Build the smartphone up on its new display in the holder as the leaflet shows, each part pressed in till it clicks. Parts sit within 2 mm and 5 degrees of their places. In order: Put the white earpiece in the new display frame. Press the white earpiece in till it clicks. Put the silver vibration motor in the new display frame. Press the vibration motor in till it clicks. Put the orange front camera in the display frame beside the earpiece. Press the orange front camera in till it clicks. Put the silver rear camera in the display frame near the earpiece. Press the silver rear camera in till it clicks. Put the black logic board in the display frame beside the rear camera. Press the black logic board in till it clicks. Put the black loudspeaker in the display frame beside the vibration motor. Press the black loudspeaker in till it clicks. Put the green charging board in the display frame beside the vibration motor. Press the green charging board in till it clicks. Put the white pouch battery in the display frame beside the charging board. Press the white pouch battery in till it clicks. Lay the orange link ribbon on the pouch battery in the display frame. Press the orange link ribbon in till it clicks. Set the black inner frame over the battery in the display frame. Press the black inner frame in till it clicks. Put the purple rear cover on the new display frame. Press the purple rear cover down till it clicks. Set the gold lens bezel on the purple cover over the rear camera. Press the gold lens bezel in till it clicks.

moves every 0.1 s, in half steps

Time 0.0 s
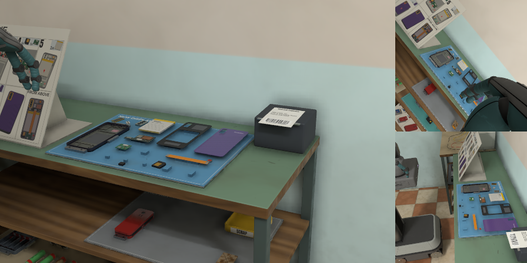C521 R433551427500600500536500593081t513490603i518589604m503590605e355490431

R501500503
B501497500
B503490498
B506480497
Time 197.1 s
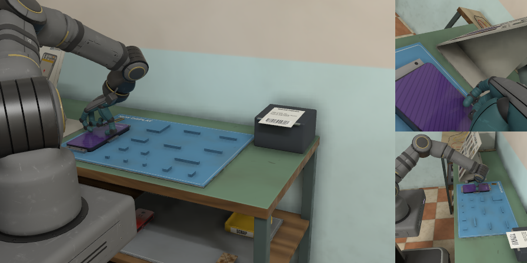C521 R441610531500600499411500546025t513514590i514565591m505537562e425529466

R502502501
R502502501500502500500i499501501
hold
R502500501
R502498501
R502494501
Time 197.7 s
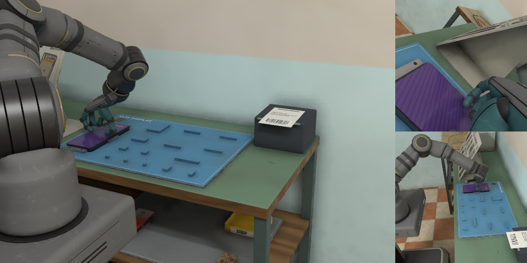C521 R441610531500600499411500546024t513514590i513565591m505537562e425529466

R501494498
R501494498
hold
hold
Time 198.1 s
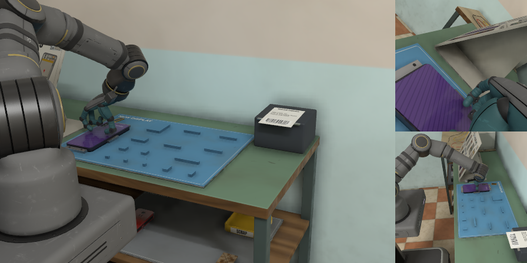C521 R441609531500600499411500547025t513514590i513566592m505537562e424528466

hold
R502500501503498499500
R502502501i500499499
R500506500
R501508498500498500500
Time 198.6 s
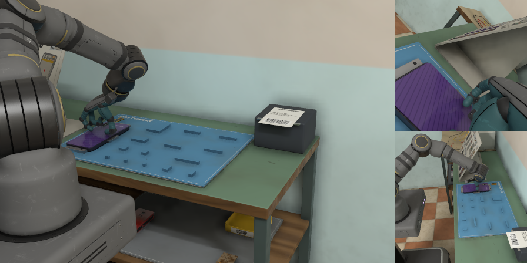C521 R441610532500600500411500546024t514514590i513565591m505537562e424528466

hold
R503504499
R503508499t500499500i500500501
R503512499
R503518499
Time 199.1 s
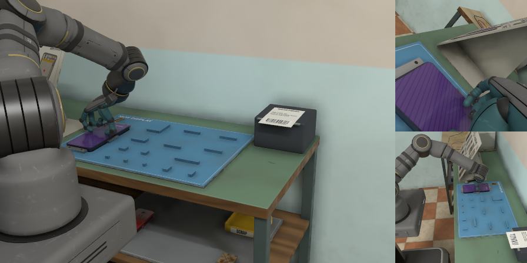C521 R441610532500600500411500545024t513514590i513565590m505537562e425529466

R503522499t500499501i500501502e496516505
hold
hold
hold
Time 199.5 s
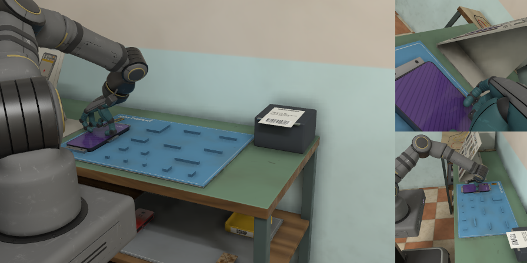C521 R441611532500600501411500545024t514514590i513565590m505537562e424530467

hold
Ri499501503
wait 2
R503502499
R502484501t499498501i499502503
R505468509500504500500t499498502
R508458526502510501500t500500501
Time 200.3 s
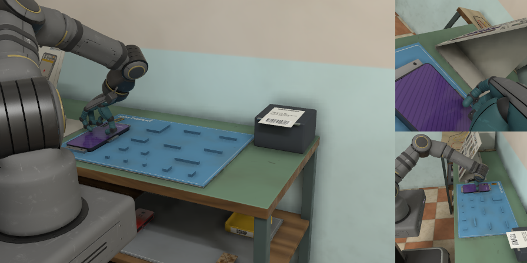C521 R441609532500600500411500546026t513513591i513566593m505537562e424529466

R516462556501516503500t500501500i500499499
R523472588503522504500t501503499i500502498
R528486610502524505500t501505499i501497498
R530498616505526504500i501494499
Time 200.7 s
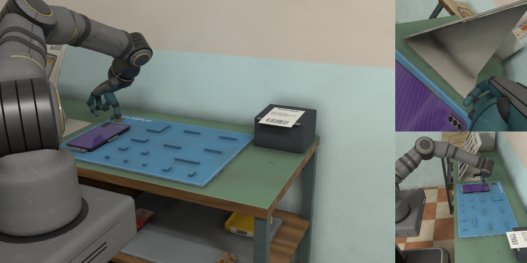C521 R444603545498600501417498555024t514515591i513566592m505537562e430532469

R525508602505526504500i501495500
R521516583505526504500i501495500
R513516557505522504500i500496500
R510516536505516504500t500501500
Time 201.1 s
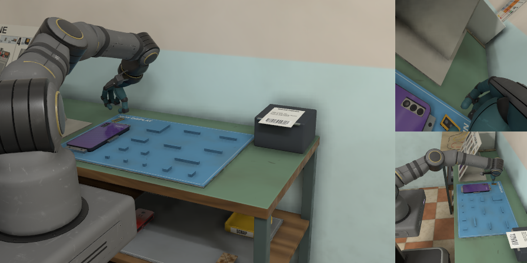C521 R448606560496600502426496567018t514518591i514559592m505537562e441544474

R505510518t500503500
Rt500501499i501498499
Rt500501500i500499500
Rt500501499i500498499
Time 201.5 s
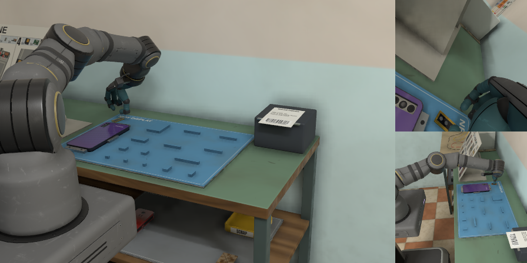C521 R449607563495600504428494570015t514520590i514557591m505537562e442546474

Rt500505499i500495499m500500498
Rt500501500i500501500m500500501
Rm500500501
hold
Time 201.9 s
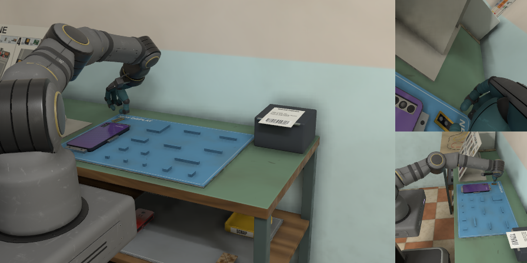C521 R448607563495600504428494570013t514522590i514557591m505537562e442546474

hold
R500498500
hold
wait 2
R503508499
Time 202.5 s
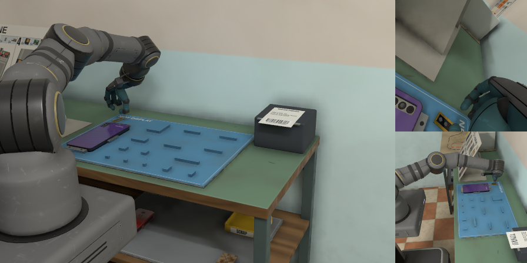C521 R448607563495600504428494570013t514521590i514558591m505537563e442546474

R503516499
R504524497
R502524496500502500500
R501522498
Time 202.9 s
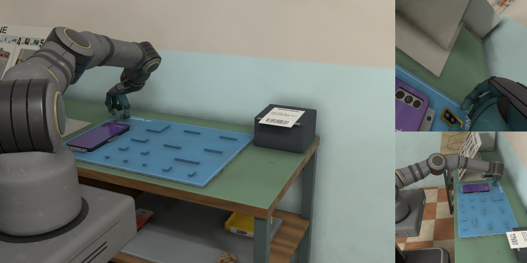C521 R449611563495600504429494570013t514521590i514558591m505537563e443548474

R500518500
R502512501
R503508499
hold
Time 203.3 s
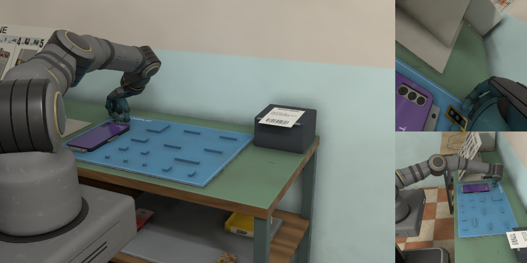C521 R448613563496600504429494570013t514521590i514558591m505537563e443549474

hold
Rt501504501i501496501
Ri500496501
Ri500495500
Rt500503500i500495500
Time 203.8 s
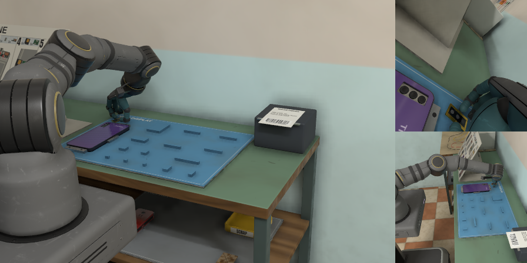C521 R449613563496600504429494570010t514523591i515554592m505537563e443549474

Ri501495500
Rt501503500i501495500
Rt500499500i500499500
Rt500502499i500497498m500500499
Rt500503498i500496497m500500497
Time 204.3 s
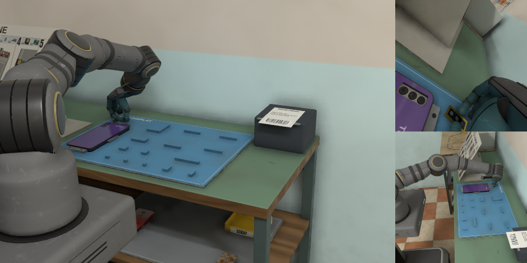C521 R449613563496600504429494570007t514524590i515550592m505537562e443549474

hold
Rt501504499i501495498m500500497
Rm500500497
hold
hold
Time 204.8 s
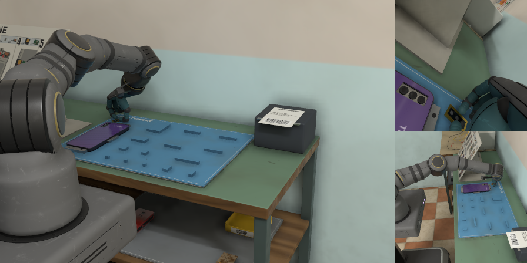C521 R449613563496600504429494570006t514525590i515551592m506537558e443549474

R500494500m500500497
R499484497500498500500
R493472481500490500500
R487464463500480500500
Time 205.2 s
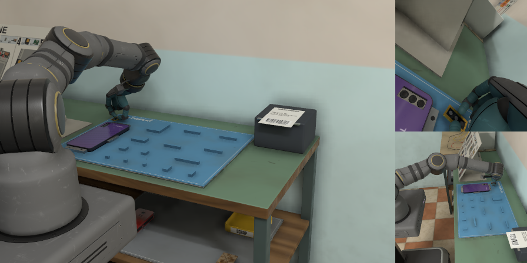C521 R448610561496600504427494568006t515525591i515550592m506537555e442547474

R475466440500470500500
R470474426500464500500
R474488433500464500500
R482498449500468500500e478486494
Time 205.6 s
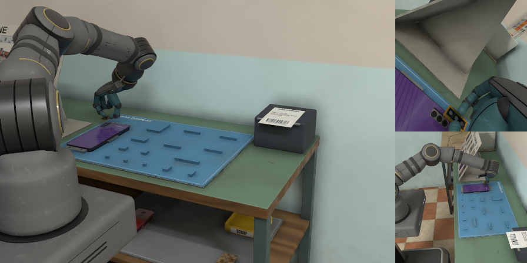C521 R443606550495600504415494552006t515524591i515550592m506537555e435538472

R493504472
R497502488
hold
hold
hold
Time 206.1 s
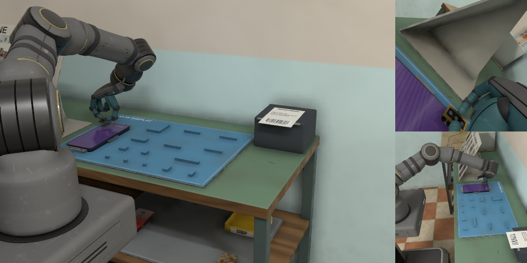C521 R442607548495600503412494547006t515524591i515550592m506537555e433538472

R501504503492496503500
R501510503485492504500
R503516504483490503500
R502514501488494503500
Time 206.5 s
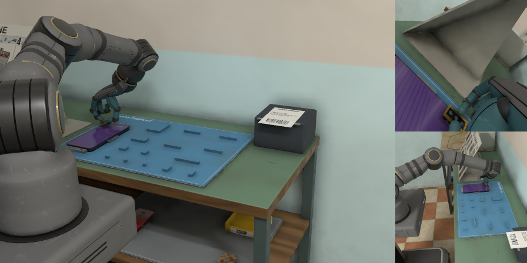C521 R442609548493600495410496543006t515524591i515550592m506537555e438542473

R502510501495496502500
R500506500t499503498i500497498
Rt500501500i500499500
Rt500499500i500501500
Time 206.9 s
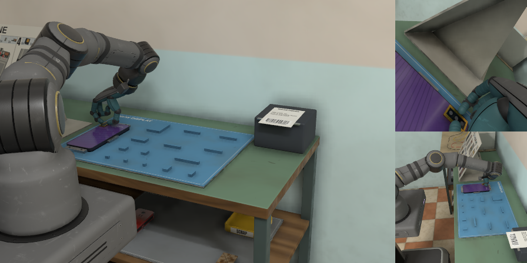C521 R442610548493600494410496542007t515525591i515550592m506537555e440545474

Rt500498500i500501500
Rt500497500i500502500
Rt500498500i500505500m500500502
Rt500501500m500500505
